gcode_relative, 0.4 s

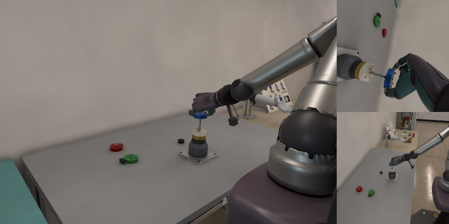R 529 -203 189, 59 -52 -61, 66 75 -1, 36, tips 14 10 124, 15 77 125, 6 45 63, -10 43 56, -22 41 51. Base. Camera -103 546 500, 71 -64 -30, -67 -75 3

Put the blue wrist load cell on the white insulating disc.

G91 G1 X0.2 Y-0.2 Z-36.3 A0.0 B0.0 C0.0 S20.2
